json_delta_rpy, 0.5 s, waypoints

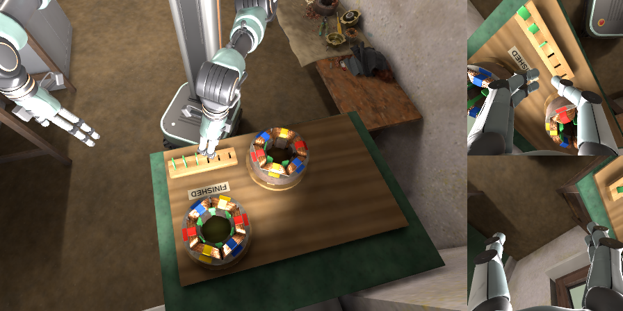R 626 -19 220, 0 0 -100, 0 100 0, 126, tips 0 -75 146, 12 74 147, -12 74 147. L 514 335 157, 9 -9 -99, -99 5 -9, 19, tips 0 19 146, 12 -17 146, -12 -17 147. Base. Camera 807 503 756, -43 -15 -89, -34 94 0

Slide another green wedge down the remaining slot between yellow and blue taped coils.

{"right": {"position": {"x": 0.1, "y": -0.3, "z": -0.2}, "index": {"index_x": 0.0, "index_y": -0.1, "index_z": 0.0}, "middle": {"middle_x": 0.0, "middle_y": -0.1, "middle_z": 0.0}}, "left": {"position": {"x": 13.5, "y": -50.0, "z": -37.5}, "rotation": {"roll": 0.0, "pitch": 0.2, "yaw": -7.5}, "thumb": {"thumb_x": 0.0, "thumb_y": -0.1, "thumb_z": 0.1}, "index": {"index_x": 0.0, "index_y": -0.1, "index_z": 0.0}, "middle": {"middle_x": 0.0, "middle_y": -0.3, "middle_z": 0.1}}, "base": {"forward": 0.0, "left": 0.1, "turn_left": 0.0}}
